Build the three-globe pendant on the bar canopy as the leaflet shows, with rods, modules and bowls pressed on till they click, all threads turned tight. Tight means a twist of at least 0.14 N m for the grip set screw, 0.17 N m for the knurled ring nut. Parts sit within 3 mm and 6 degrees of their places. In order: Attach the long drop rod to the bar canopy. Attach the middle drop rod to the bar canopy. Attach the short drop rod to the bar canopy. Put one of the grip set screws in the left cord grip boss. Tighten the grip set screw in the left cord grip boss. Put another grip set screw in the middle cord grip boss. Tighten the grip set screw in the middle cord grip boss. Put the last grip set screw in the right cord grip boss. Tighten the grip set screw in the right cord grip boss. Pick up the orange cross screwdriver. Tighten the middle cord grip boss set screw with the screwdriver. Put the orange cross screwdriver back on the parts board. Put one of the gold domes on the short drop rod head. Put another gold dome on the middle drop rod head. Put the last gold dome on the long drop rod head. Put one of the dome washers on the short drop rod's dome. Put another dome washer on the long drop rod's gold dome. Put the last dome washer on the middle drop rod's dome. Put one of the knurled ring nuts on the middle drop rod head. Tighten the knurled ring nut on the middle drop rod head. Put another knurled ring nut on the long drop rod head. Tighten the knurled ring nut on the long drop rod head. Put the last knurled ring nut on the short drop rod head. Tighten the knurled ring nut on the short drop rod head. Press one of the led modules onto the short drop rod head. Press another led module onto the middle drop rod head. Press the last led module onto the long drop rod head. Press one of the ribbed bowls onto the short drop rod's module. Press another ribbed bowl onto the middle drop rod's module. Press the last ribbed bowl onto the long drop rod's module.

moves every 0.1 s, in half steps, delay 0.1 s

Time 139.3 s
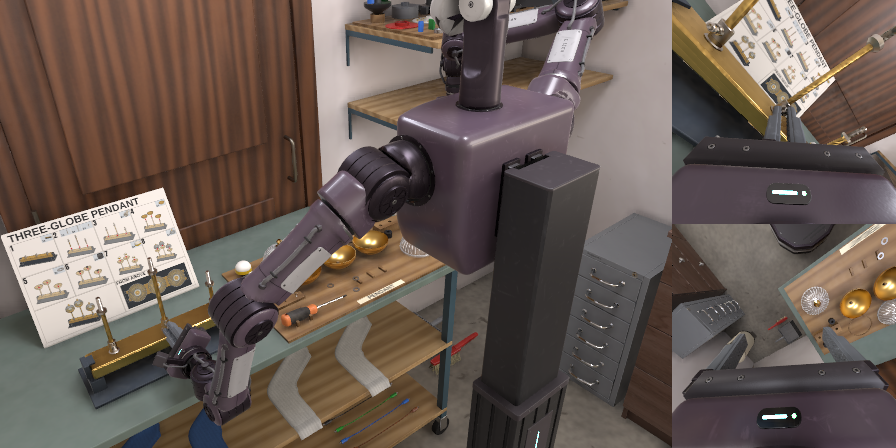C529 R580644617507600497401506487110e635555578 L393708506441500580560433544008e457641431

L502498499437500587500e488496515
L502498499435500588500
L502498499436500589500
L502498499436500589500
L502498499435500588500
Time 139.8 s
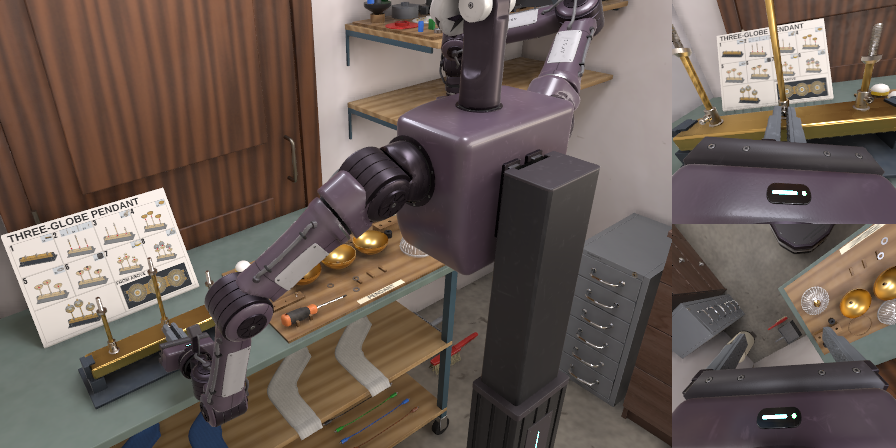C529 R580644617507600497401506487110e635555577 L393708506441500580573542554008e454640435

L502498499437500587500
L502498499443500578500
L502498499453500564510
L502498499472500537507
L502498499492500513500
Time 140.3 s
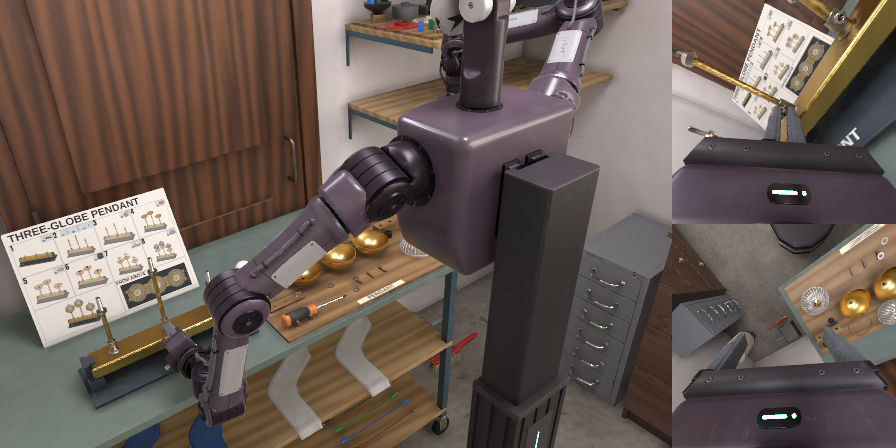C529 R580644617507600497401506487110e635555577 L392708506441500580529593522008e454640436

hold
L503500501504500495500e497500509
L502498499521500470500
L502498499541500442500
L502498499554500426500
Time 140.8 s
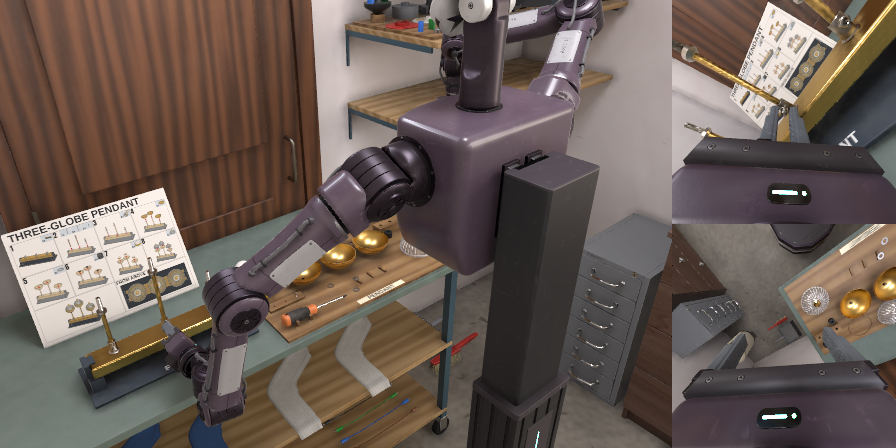C529 R580644617507600496401506487110e635556577 L392708506441500580541586530015e453639437

L503498498561500417500
L502498499565500412500
L502498499565500412500
L503498501565500412500
L502498499564500411500e503502498
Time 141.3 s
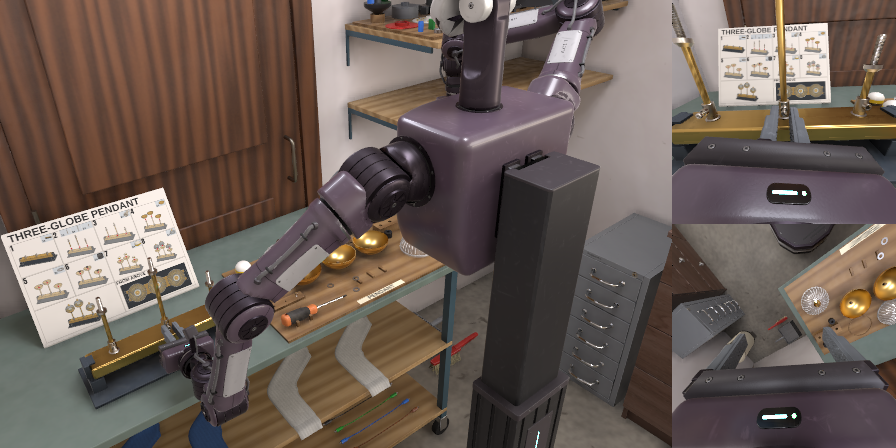C529 R580644617507600497401506487110e635556577 L392708506441500580580502559015e455640434

L502498499565500412500
L502498499563500413500
L504500499564500411500
L502498499565500412500
L502498499565500412500
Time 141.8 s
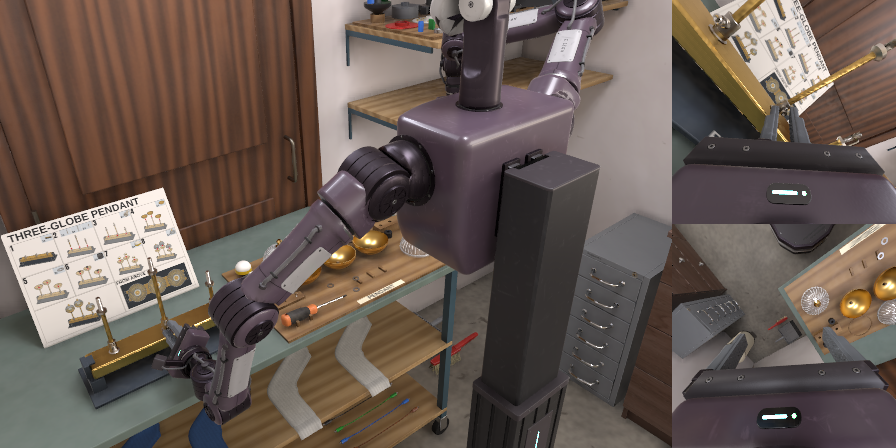C529 R580644617507600496401506487110e635555578 L393708506441500581541414530015e457641431

L502498499562500412500e503502493
L501496497564500411500
L502498499563500413500
L502498499557500422500
L502498499547500436485
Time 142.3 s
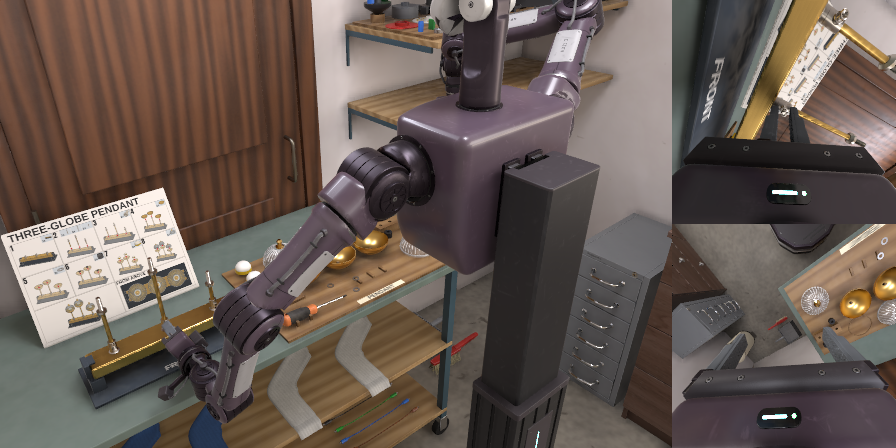C529 R580644617507600497401506487110e635555578 L393708506441500581462412472015e459642429

L503498498528500463500
hold
hold
hold
hold
